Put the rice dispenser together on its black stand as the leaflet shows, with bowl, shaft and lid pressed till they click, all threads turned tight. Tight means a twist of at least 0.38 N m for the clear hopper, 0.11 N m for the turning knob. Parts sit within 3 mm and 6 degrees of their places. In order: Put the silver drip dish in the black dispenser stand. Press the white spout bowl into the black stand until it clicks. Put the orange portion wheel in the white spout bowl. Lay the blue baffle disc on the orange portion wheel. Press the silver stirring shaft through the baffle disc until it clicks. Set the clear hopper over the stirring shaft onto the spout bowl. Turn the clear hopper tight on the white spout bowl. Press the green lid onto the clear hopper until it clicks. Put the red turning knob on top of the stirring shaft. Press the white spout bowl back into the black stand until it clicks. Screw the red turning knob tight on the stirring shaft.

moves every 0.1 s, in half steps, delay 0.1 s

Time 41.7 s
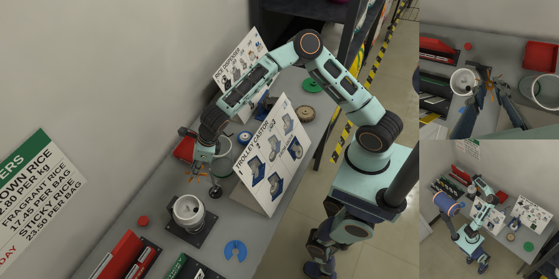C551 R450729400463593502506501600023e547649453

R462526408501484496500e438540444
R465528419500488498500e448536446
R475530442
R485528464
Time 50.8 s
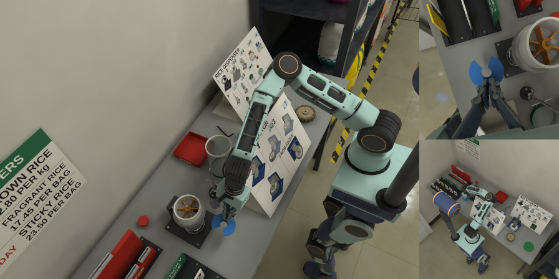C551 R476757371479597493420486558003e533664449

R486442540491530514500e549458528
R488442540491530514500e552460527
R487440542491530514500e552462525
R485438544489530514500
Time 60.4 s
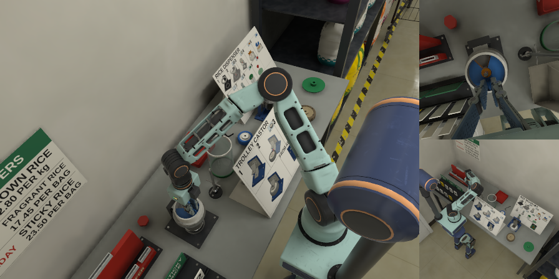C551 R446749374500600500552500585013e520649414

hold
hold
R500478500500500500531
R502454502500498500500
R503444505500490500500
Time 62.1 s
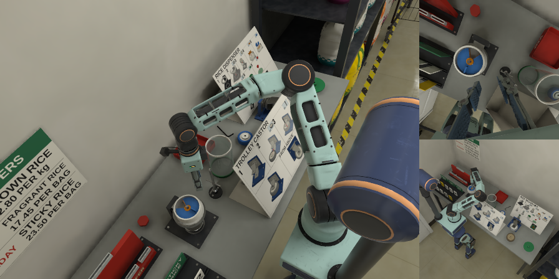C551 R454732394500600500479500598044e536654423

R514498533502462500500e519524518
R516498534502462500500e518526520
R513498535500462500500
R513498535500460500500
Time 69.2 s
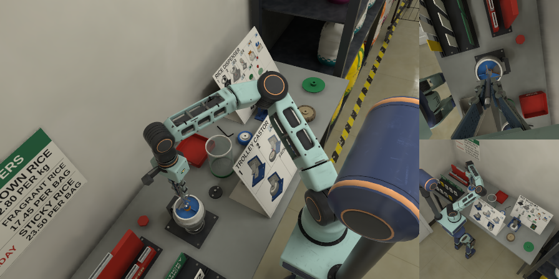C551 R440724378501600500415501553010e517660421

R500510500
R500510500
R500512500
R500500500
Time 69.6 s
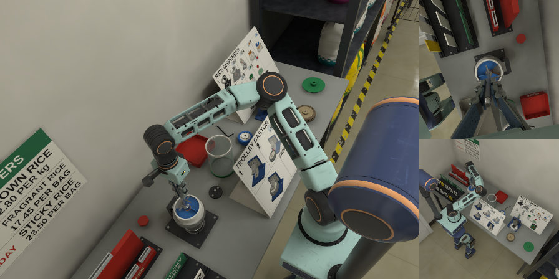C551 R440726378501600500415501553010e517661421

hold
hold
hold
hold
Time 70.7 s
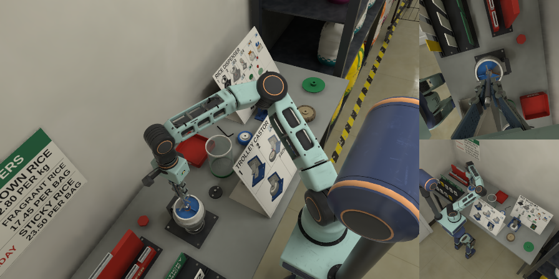C551 R440726378501600499415501552010e517661421

R498508498
R500512500
R500500500
hold
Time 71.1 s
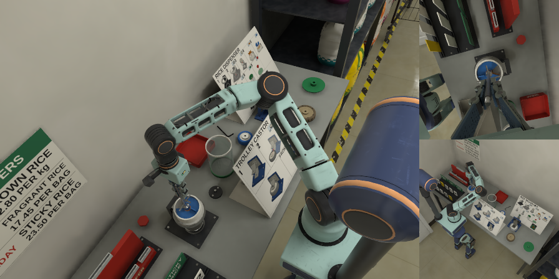C551 R440726378500600499415501552010e517661421

hold
hold
hold
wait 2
R498498500
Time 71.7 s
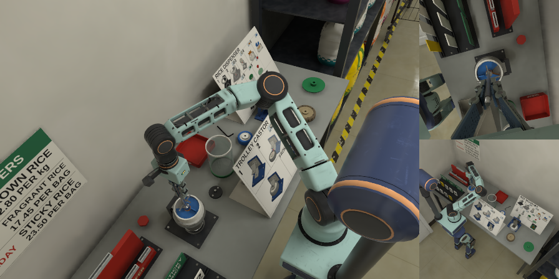C551 R440726378500600499415501552010e517661421

R498496500
R498496498500502502500
R498498498
R500504500
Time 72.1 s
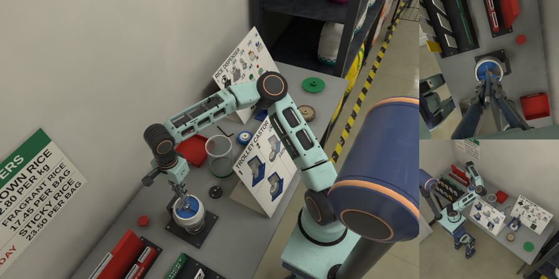C551 R440726378500600499415501553010e517660421

R498510500
R498512500
R498500500
R498498500
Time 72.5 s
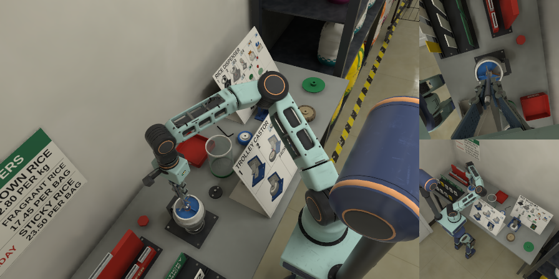C551 R440726378500600498415500553010e517660421

hold
hold
hold
hold
hold
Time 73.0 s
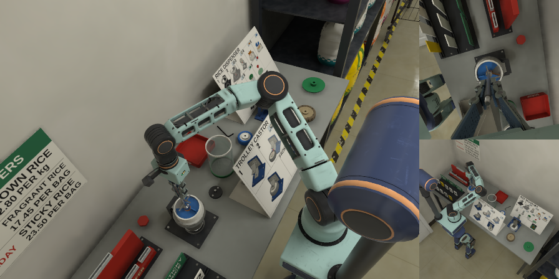C551 R440726378500600499415501553010e518660421

R498498500
hold
R500496500499498504500
R500500500
R500506500
R498510500
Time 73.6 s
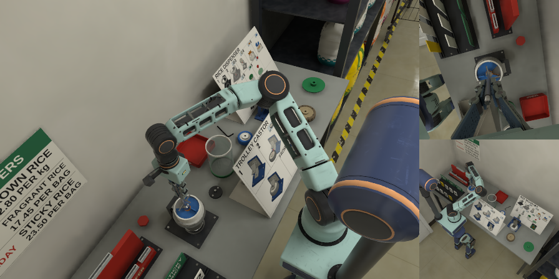C551 R440726378499600498415500552010e518660421

R498500500
hold
hold
hold
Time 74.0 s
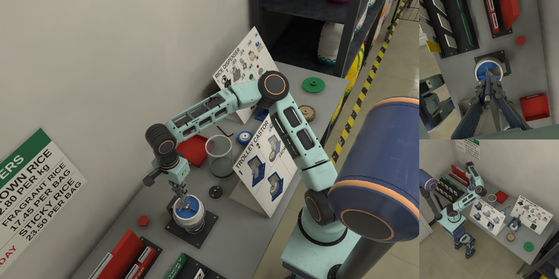C551 R440726378499600498415500552010e518660421

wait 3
R500500502
R498498502
R498498500498502500500
R498498500
R498502500
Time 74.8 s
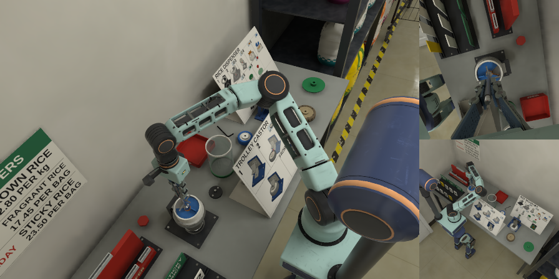C551 R440726378500600498415501552010e518660421

R498506500
R498510500
R498514500
R498500500
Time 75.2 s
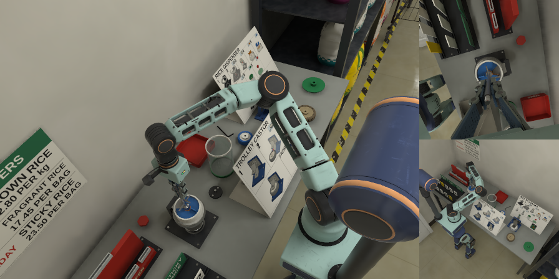C551 R440726378500600497415501553010e518660421

hold
hold
hold
hold
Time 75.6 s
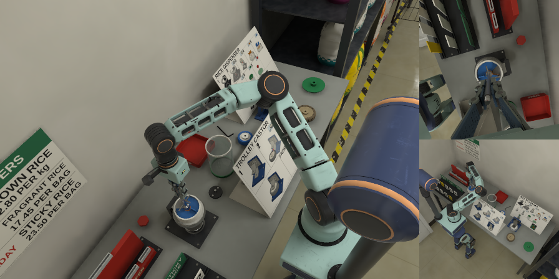C551 R440726378500600497415501553010e518660421

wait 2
R498498500
hold
R498498498
R498500498502498502500
R498504498
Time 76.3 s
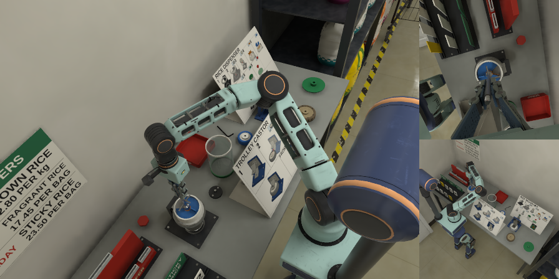C551 R440726378500600498415501553010e518660421

R498508500
R498514500
R498518500
R498500500
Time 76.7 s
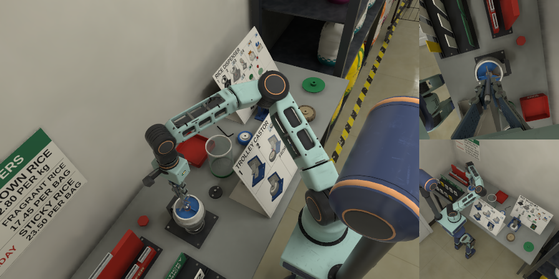C551 R440726378499600498414500552010e518660421

R498498502
hold
hold
hold
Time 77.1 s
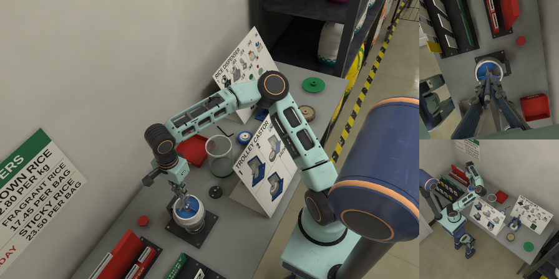C551 R440726378500600498415501552010e518659421

hold
R500502502497500504500
R501502504497500505500
R503500505495500505500
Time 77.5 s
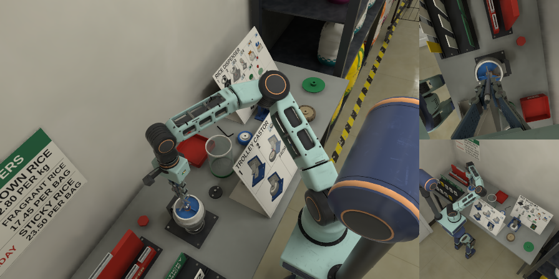C551 R440726378499600497415500552010e519660421

R501500504495502505500
R501500504497500505500
R503500505497500505500
hold
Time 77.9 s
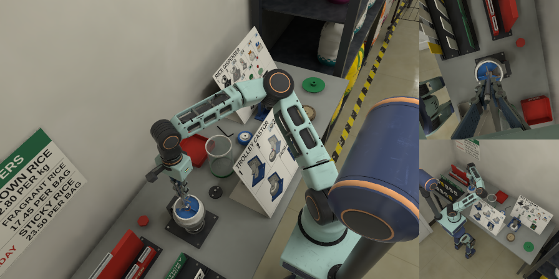C551 R441726379496600494415500552010e522661423

hold
hold
R498508500
R500516500500500500500
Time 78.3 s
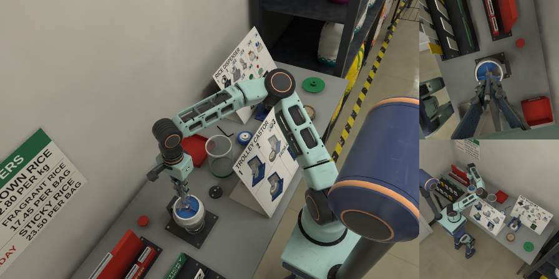C551 R441726379495600493415500552010e523661424

R500522502
R499528504500500498500
hold
R499528504
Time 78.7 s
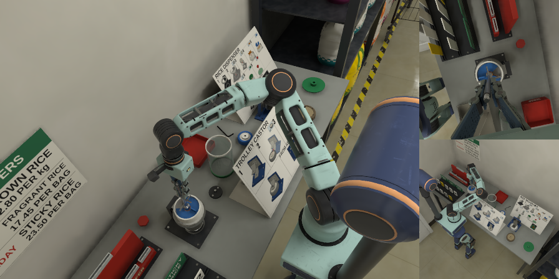C551 R441727379494600492415499552010e523661424

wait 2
R498512502500500498500
R498500500500500500500e502502502
R498496500e502502502
hold
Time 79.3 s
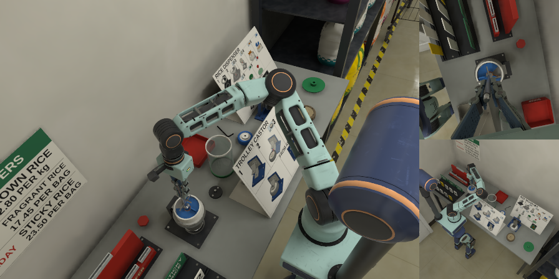C551 R441727379494600492414499552010e524662425

hold
R498498500
R498500500500500500520
hold
hold
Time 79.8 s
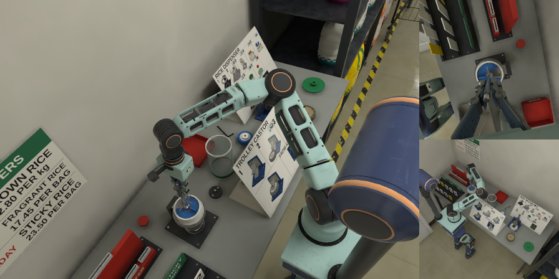C551 R441727379494600492414499552013e523662425

hold
hold
hold
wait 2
R500480500500500500540
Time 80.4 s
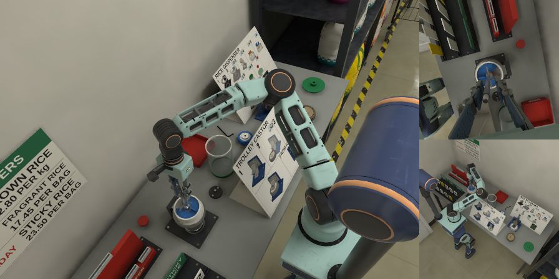C551 R441727379494600492414499552030e523662425

R500458500500500500540
R500442500500500500540
R502438500500500500540e502480488
R500436500500500500540e500482488
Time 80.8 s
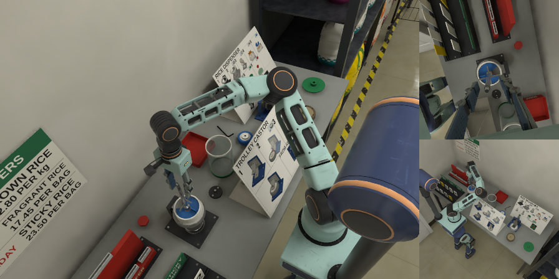C551 R441717379494600492415499552060e524658423

R500436502500500500540e499478485
R500436500500500500540e497476483
R502436502502500500540e499478484
R507444514502496500540
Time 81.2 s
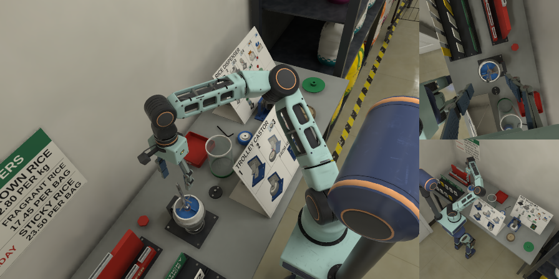C551 R441703379494600492415499552089e524654420

R514458531502492502535
R524494560505486505500
R535528581509480508500
R538548585510474510500e566544546
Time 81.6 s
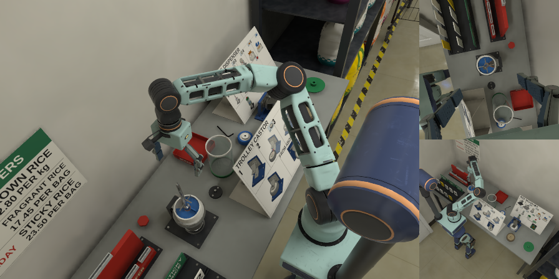C551 R445698388492600495411495545130e529652420

R538554585512472511500e566552546
R538554585513470507500e561548539
R538554585514470503500e555544532
R536556583513470498500e546544526
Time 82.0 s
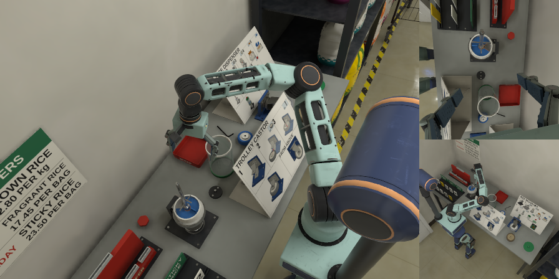C551 R454709407486599500404487523130e543662430

R538556583509468494500e538546522
R538556583506468491500
R536556585504468491500
R536556581502470490500
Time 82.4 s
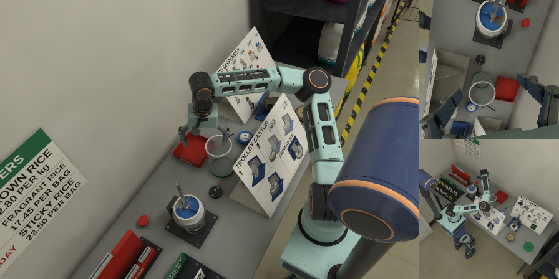C551 R462721425490600503400490499130e553672435

R537558579500472488500e524516505
R531564570500476490500e518514504
R523564556499480494500
R514556531499488496500
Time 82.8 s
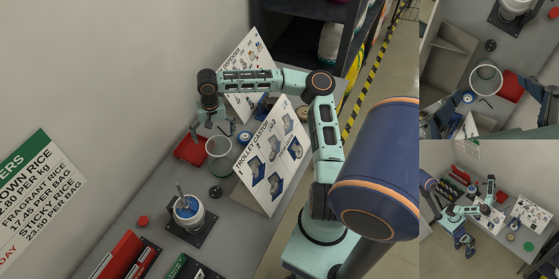C551 R469735441498600500402498479130e557678437

R507542514500494498500
R501524504
hold
hold
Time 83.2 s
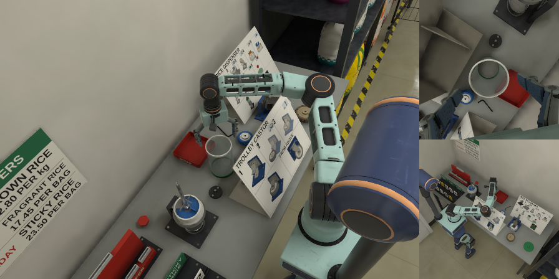C551 R471742444499600500403499474130e559682438

hold
hold
R500514498500498498500
R499532496e499516504
R499542496e499526506
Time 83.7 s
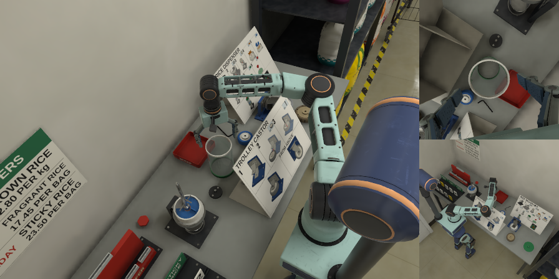C551 R471744444500600500404500474130e558682438

R500542498
R500536500
R500528500
R500516500
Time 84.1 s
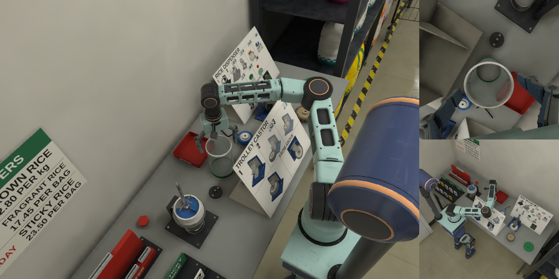C551 R470753443500600500404500474130e558687439

hold
hold
R500500500500500500475
hold
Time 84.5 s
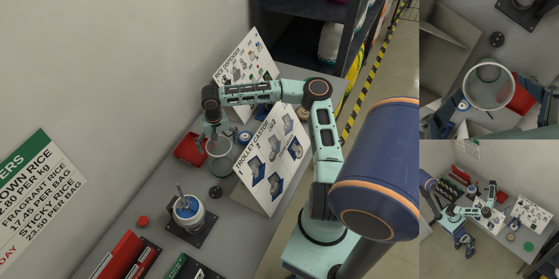C551 R470754443500600500404500474130e558688439

hold
hold
hold
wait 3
R500500500500500500507
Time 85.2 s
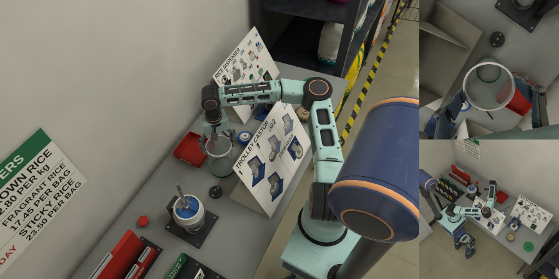C551 R470754444500600500404500474107e558688439

hold
hold
hold
R500500500500488500500
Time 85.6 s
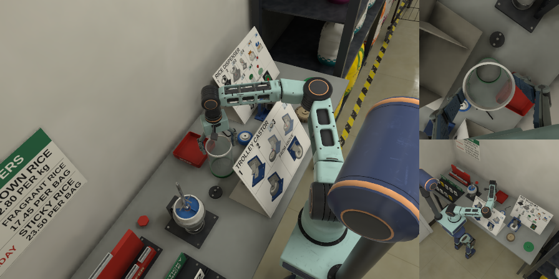C551 R470754443500600500404500474114e558688439

R500500500500468500500e500510502
R500500500500464500491
hold
hold
